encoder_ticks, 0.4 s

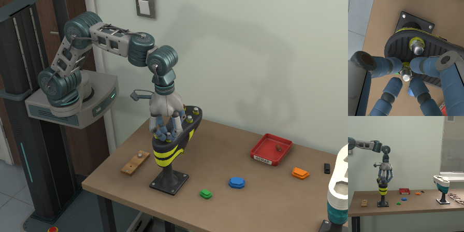R joints 64 -56 28 77 -1 75 -67, 570 -207 228, 0 1 -100, 49 87 1, 23, tips 0 -21 157, 21 0 157, 0 21 157, -21 0 157. Torso joints 563. Base. Camera 1162 -1353 1157, -37 74 -56, 91 41 -5
2779,1406,2369,2922,2034,2900,1283,23,0,-21,157,21,0,157,0,21,157,-21,0,157,563,0,0,2048

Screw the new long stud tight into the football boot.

2805,1369,2388,2891,2050,2914,643,14,0,-16,157,16,0,157,0,16,157,-17,0,157,562,0,0,2048
